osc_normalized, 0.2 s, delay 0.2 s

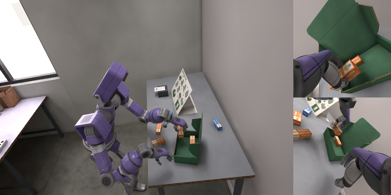R 452 -147 130, 13 -5 -99, 70 72 5, 48, tips 15 15 124, 21 78 125, 4 78 125, -12 80 122. L 531 129 140, -2 16 -99, -99 -16 -1, 34, tips 15 -21 124, 21 -70 126, 4 -70 126, -12 -70 122. Base. Camera 724 -889 1226, -31 76 -58, 95 25 -17

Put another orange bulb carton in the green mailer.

[0.000, 0.000, 0.000, 0.000, 0.000, 0.000, -0.01, 0.000, 0.000, 0.000, 0.000, 0.000, 0.000, 0.000, 0.000, 0.000, 0.000, 0.000, 0.000, 0.028, -0.037, -0.021, -0.003, -0.005, -0.052, 0.60, 0.000, 0.000, 0.000, 0.000, 0.000, 0.000, 0.000, 0.000, 0.000, 0.000, 0.000, 0.000, 0.000, 0.000, 0.000]
